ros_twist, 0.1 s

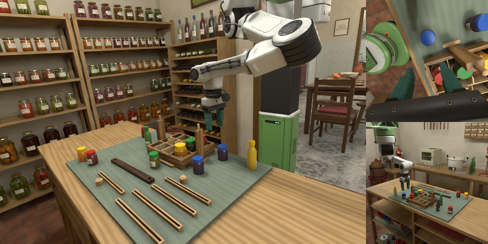R 489 -30 149, 0 0 -100, 99 -14 0, 54. Base. Camera 1138 503 430, -63 -72 -29, -73 68 -9

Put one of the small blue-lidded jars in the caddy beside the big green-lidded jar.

twist: {linear: {x: 0.063, y: 0.135, z: -0.085}, angular: {x: -0.05, y: -0.04, z: -0.34}}
gripper: {position: 0.054}
cmd_vel: {linear: {x: 0.000, y: 0.000}, angular: {z: 0.00}}
